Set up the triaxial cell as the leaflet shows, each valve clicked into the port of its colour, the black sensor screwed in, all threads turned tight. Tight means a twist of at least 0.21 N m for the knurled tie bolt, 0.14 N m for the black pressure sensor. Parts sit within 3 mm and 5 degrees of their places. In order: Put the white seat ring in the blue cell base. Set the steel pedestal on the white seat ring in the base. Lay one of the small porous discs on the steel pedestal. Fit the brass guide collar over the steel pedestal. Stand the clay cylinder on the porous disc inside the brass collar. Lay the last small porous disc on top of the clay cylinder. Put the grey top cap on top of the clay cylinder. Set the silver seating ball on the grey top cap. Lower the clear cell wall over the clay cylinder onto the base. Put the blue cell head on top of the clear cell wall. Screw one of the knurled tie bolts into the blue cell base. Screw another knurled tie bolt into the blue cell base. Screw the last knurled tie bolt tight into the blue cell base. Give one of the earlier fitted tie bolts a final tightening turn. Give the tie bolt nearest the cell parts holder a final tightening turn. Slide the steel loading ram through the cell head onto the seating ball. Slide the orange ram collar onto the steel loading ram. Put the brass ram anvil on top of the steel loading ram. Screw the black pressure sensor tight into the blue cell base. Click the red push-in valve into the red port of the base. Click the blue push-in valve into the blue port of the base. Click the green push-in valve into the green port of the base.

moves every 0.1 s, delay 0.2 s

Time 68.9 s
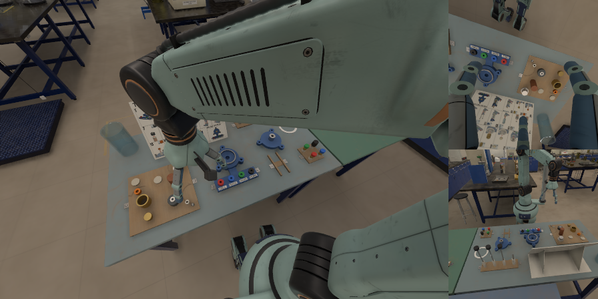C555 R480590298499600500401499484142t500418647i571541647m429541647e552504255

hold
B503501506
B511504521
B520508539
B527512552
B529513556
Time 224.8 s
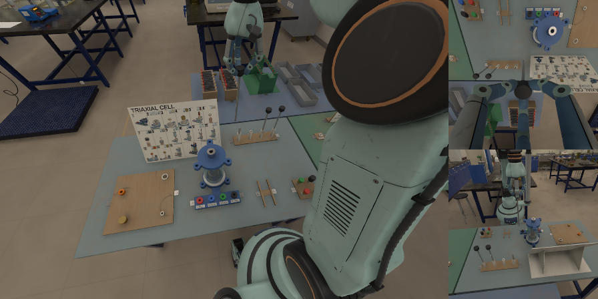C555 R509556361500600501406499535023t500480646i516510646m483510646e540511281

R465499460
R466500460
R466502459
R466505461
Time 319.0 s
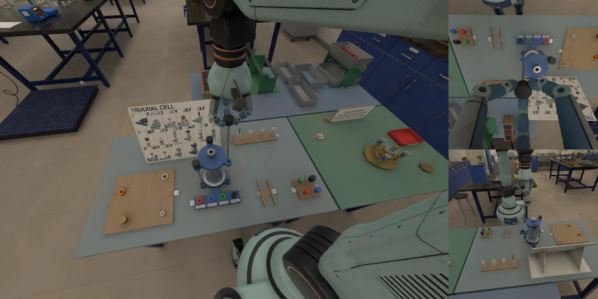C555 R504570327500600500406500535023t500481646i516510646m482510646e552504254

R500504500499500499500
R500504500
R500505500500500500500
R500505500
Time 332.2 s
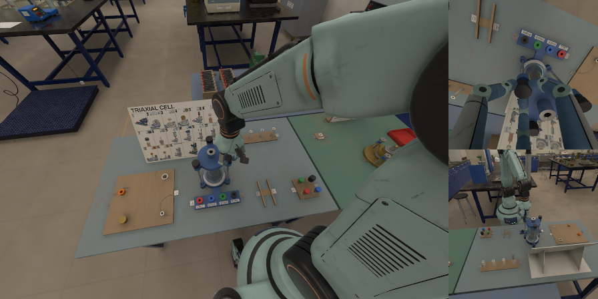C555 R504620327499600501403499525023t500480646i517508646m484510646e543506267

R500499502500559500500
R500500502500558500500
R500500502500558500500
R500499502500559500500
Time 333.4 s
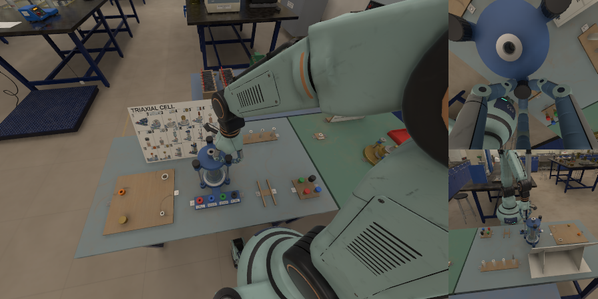C555 R505621327499600500597501525023t500480646i516509646m483510646e543507268

R500499500500558499500
R500500500500555500500i483493491m516488490
R500499500500534500500
R500499500500512500500
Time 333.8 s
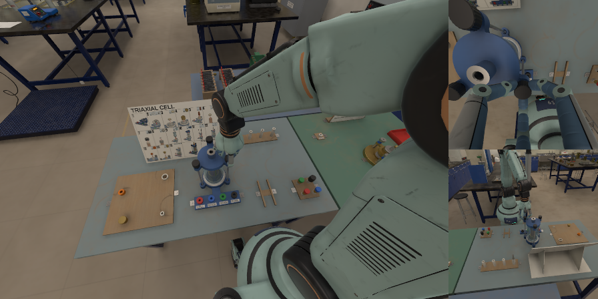C555 R505621327499600500582501443023t500480646i516509646m482510646e543507268

hold
hold
hold
hold
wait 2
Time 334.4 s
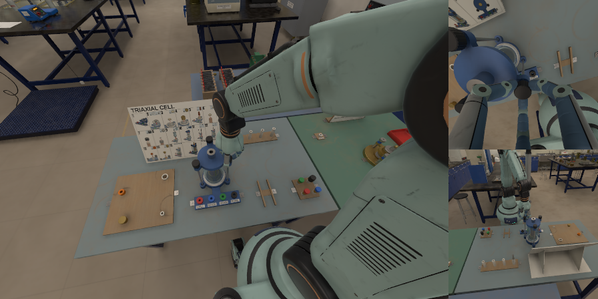C555 R505621327499600500576501435023t500480646i516510646m482510646e543507268

R500499500500497500500t500507497i491495496m509494496
R500499500500490500500t500501500i499500500m501500500
R499498500501471500500t500498500i502501500m498501500
R499499500501453500500t500497500i503501500m498502500
R500499500501445500500
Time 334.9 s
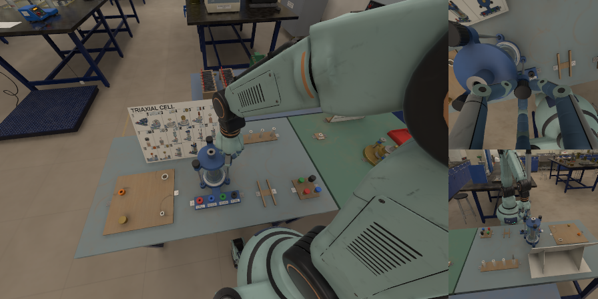C555 R505620327499600500588501452027t500479646i517511646m480510647e543507268

R500500500501442500500
R500500500500442500500t500499500i502501500m499501500
R500500500500443500500t500499500i503501500
R500500500500443500500t500498500
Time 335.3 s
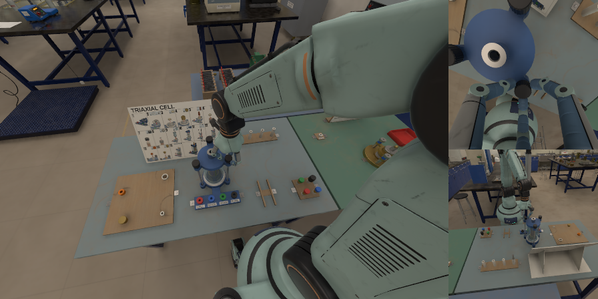C555 R504620327499600501594500535031t500477646i519511646m479512647e543506267

R500500500500442500500
R500500500500442500500
R500500500500443500500
R500500500500442500500
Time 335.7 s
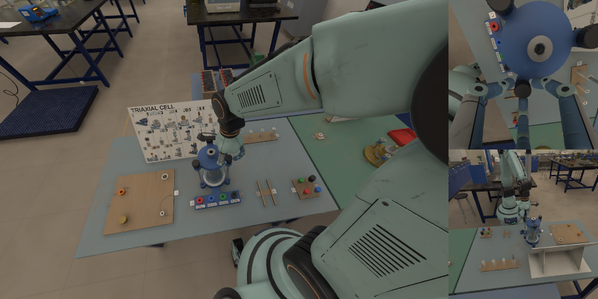C555 R504620327499600501535499594034t500475646i521512646m479512647e543506267

R500500500499442500500
R500500501499442500500
R500500501500442500500
R500500500500442501500
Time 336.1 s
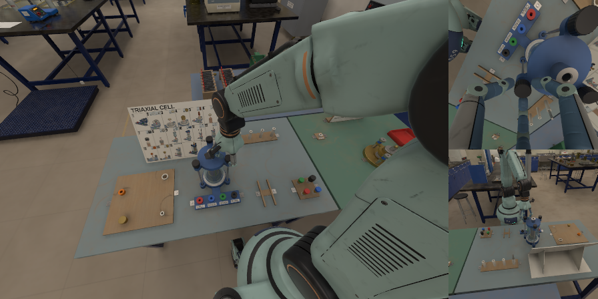C555 R504620327499600500451499587034t500475646i522512646m478512647e543507268

R500500499500443501500
R500500500500442500500
R500500500501442500500
R500500500501442500500
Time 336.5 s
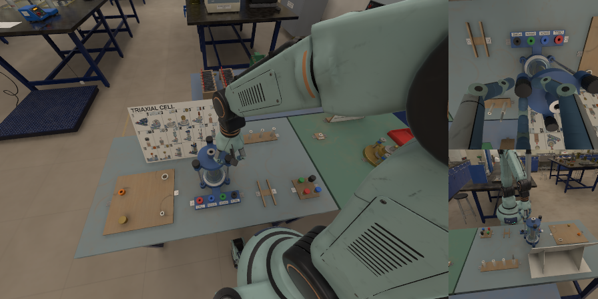C555 R504620327499600500402499519034t500475646i522512646m478512647e543507268

R500500500500443500500
R500500500500442500500
R500500500500443500500
R500500500500443500500
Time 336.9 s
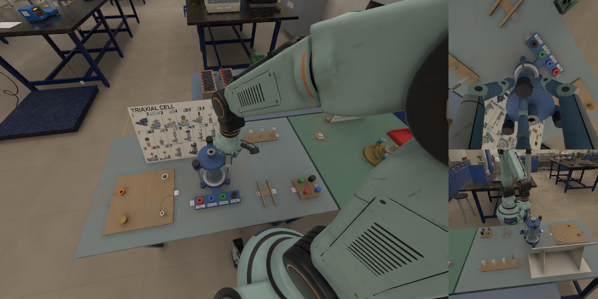C555 R504620327499600500423499436034t500475646i522512646m478512647e543507268

R500500500500442500500
R500500500500443500500
R500500500501447500500
R500500500500466500500
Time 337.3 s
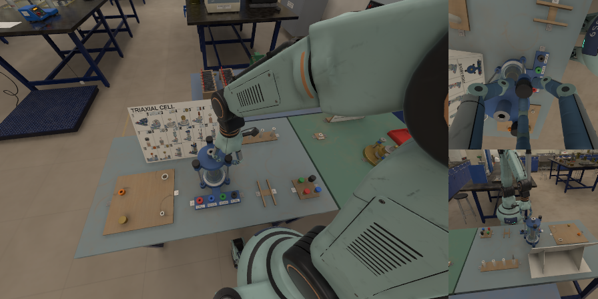C555 R504620327500600500498500400034t500475646i522512646m478512647e543507268

R500500500500489500500
hold
hold
Rt500504500i497498500m504498500
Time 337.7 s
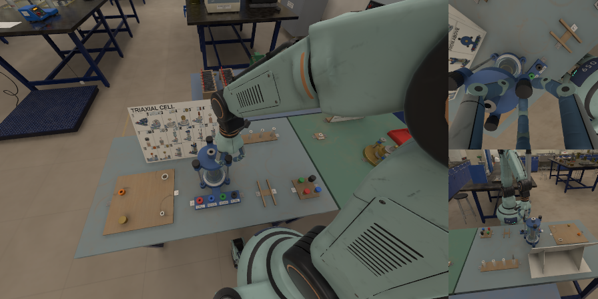C555 R504620327500600501528501404034t500475646i522512646m478512647e543507268

hold
Rt500504500i497498500m504498500
Rt500504500i496498500m501500500
Rt500504500i500501500m500500499
Rt500502500i501501500
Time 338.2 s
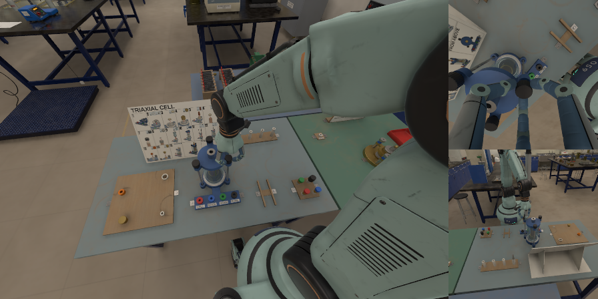C555 R504620327500600501528501404027t500479646i519511646m481511647e543507268

R500500500t500504498i493496497m509495497
Rt500509495i486492493m516491493
R500500500500504500500i486492493
R500500500500524500500t500509496i487493494
R500499500500546500500
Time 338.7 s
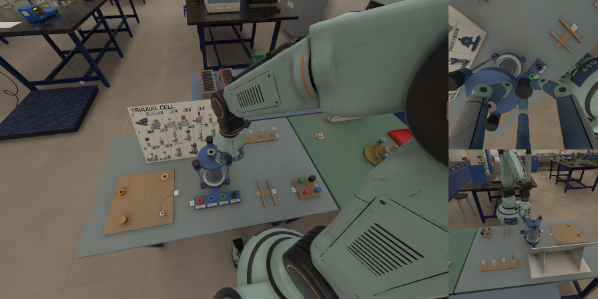C555 R504620327500600501525501403024t500481646i518510646m483510646e543507268

R501499500500555500500t500510496i486493493
R501500500500557500500t500511495i483493492m515491492
R500500500500558500500t500513494i482492491m517489491
R500499500500558500500i481491490m518489490
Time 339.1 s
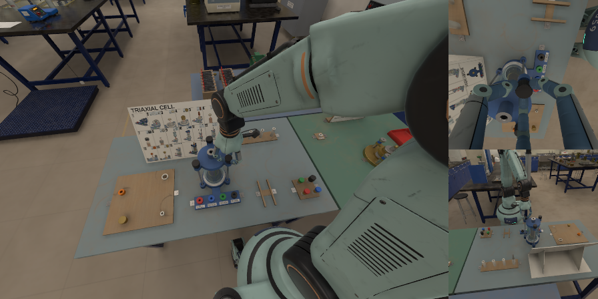C555 R505620327499600500451500413024t500481646i518510646m483510646e543507268

R500499500500558500500
R500500500500558500500
R500500500500559500500
R500499500500559500500
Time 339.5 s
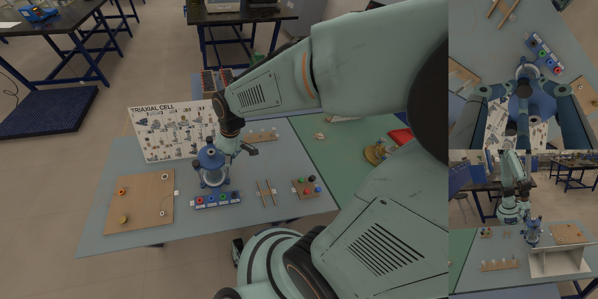C555 R505620327499600500402499481023t500481646i518509646m483510646e543506268

R499499500499558500500
R499500500499558500500
R499500500500558500500
R499499500500559500500
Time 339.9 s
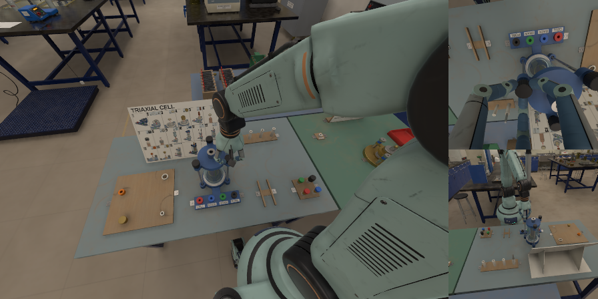C555 R505620327499600500423499563023t500481646i518509646m483509646e543507268

R499500501500558500500
R499500501500558500500
R500499501500558500500t500514493i481493490
R500500501500558500500
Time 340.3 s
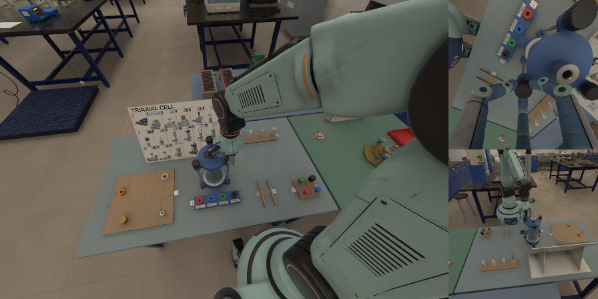C555 R504620327499600500500500600023t500481646i518509646m483509646e543506268

R499500501500558500500
R500499501500558500500
R500499501500558500500
R500500501500558500500
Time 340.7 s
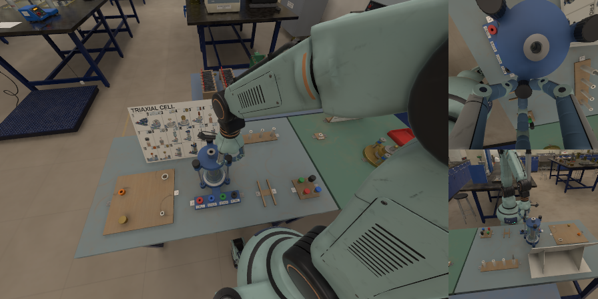C555 R504620327499600501577501564023t500481646i517510646m483509646e543506268

R500500501500558500500
R500499501500558500500
R500499501500558499500
R500500501500554499500
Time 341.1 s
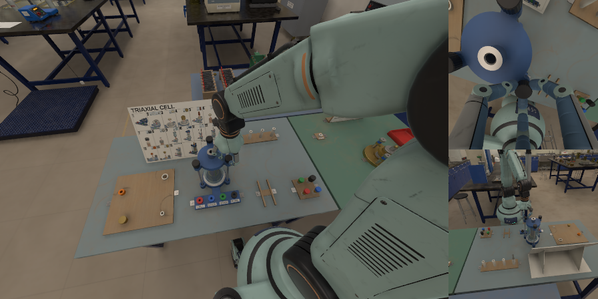C555 R504620327499600501598501482023t500481646i517510646m482509646e543506268

R500500501500534500500
R500499500500513500500
Ri482491491
Rt500511495i485492493m516491492
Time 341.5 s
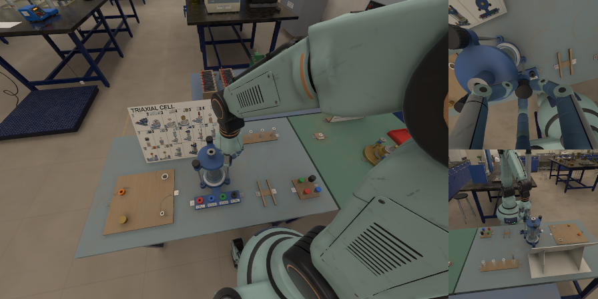C555 R504620327500600500576501435023t500481645i517510646m482509646e543507268

R500499500500499500500t500507497i491495496m510495495
R500500500500496500500t500502499i496498499m504498499
R500500500500490500500t500499500i500501500m499500500
R500500500500471501500t500497500i502501500m498502500
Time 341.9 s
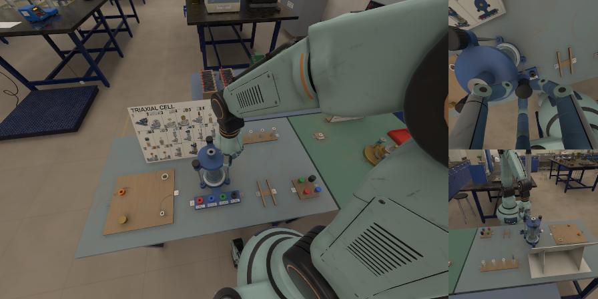C555 R504620327500600500577500437024t500481646i518511646m482510647e543507268

R500500500500452501500t500497500i503501500m498502500
R501500500500445501500
R501501500500443501500m499501500
R500501500501442500500t500498500m499501500
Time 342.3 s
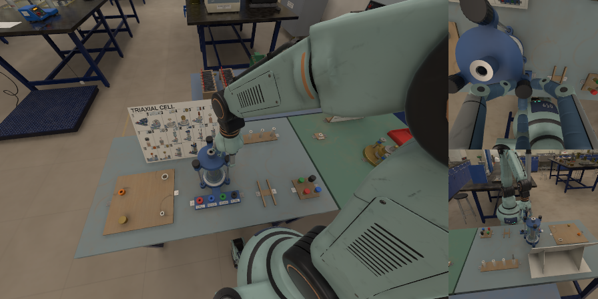C555 R504620327499600500600501493031t500478646i520512646m479511647e543507268

R499500500501442500500i501500500m499501500
R500500500500442500500t500498501
R501500500500442500500
R500500500500441500500m500501500
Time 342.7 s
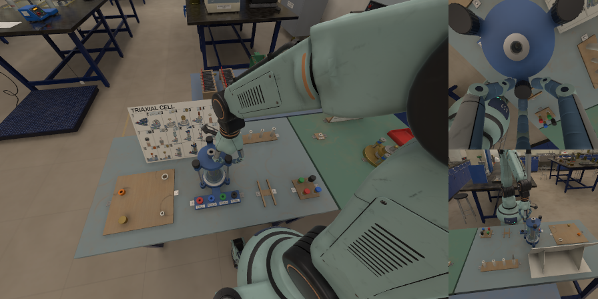C555 R504621327499600501570500571033t500476646i521512647m478512647e543507268

R500500500500442500500
R500500500500442500500
R500500500500443500500
R500500500500442500500
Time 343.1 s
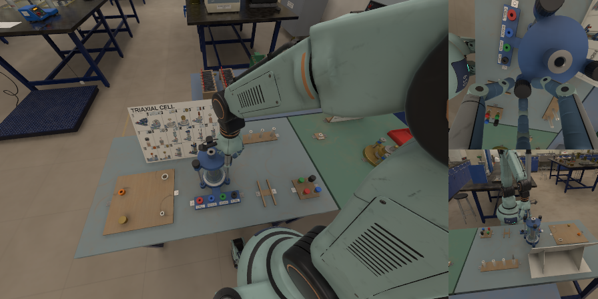C555 R504621327499600500490500599034t500475647i521512647m478513647e543507268

R500500500500442500500
R500500500500442500500
R500500500500442500500
R500500500500442500500
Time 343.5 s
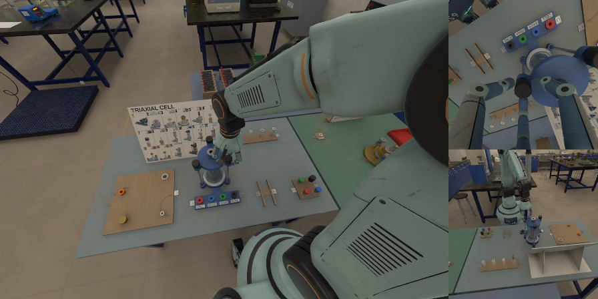C555 R504621327499600500417499556034t500475647i521512647m478513647e543507268

R500500500500443500500
R500500500500442500500
R500500500500442500500
R500500500500441500500
